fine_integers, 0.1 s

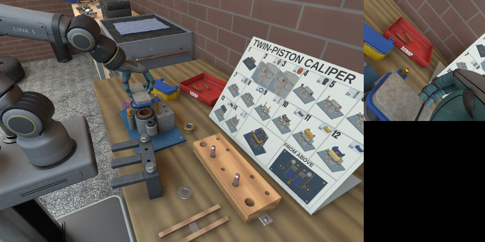R 370 -58 143, 0 0 -100, 100 -1 0, 41, tips 13 10 105, 20 63 106, 5 63 106. Base. Camera 252 -620 457, 33 72 -62, 90 -44 -3
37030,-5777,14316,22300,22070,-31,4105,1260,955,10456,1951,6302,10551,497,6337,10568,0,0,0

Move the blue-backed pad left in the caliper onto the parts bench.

36962,-5727,17207,22303,22066,-20,2619,1363,2581,10160,1905,5541,10369,549,5322,10327,-4,5,2
